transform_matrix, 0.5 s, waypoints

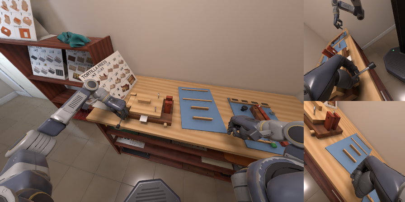R 304 -390 132, -1 0 -100, 100 1 -1, 0, tips 21 44 80, 17 48 124, 6 44 75, -10 40 66, -22 38 59. L 487 139 66, -8 -15 -99, 31 94 -16, 3, tips 15 -38 124, 24 -56 126, 7 -56 126, -10 -43 56, -22 -42 51. Base. Camera 113 -7 573, 70 -6 -72, -9 -100 0
right matrix: -0.005 1.000 -0.006 0.304 1.000 0.005 -0.002 -0.390 -0.002 -0.006 -1.000 0.132; gripper: 0.000; thumb: 0.021 0.044 0.080; index: 0.017 0.048 0.124; middle: 0.006 0.044 0.075; ring: -0.010 0.040 0.066; little: -0.022 0.038 0.059
left matrix: -0.948 0.309 -0.081 0.487 0.318 0.937 -0.145 0.139 0.031 -0.163 -0.986 0.066; gripper: 0.003; thumb: 0.015 -0.038 0.124; index: 0.024 -0.056 0.126; middle: 0.007 -0.056 0.126; ring: -0.010 -0.043 0.056; little: -0.022 -0.042 0.051
base: 0.000 0.000 0.000

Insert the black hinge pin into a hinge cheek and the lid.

right matrix: -0.005 1.000 -0.006 0.304 1.000 0.005 0.000 -0.390 0.000 -0.006 -1.000 0.132; index: 0.017 0.047 0.125; middle: 0.006 0.044 0.074; ring: -0.010 0.040 0.067
left matrix: -0.948 0.309 -0.081 0.516 0.318 0.937 -0.145 0.130 0.031 -0.163 -0.986 0.067; gripper: 0.000; thumb: 0.016 -0.047 0.121; index: 0.023 -0.051 0.124; middle: 0.006 -0.051 0.123; little: -0.021 -0.041 0.052
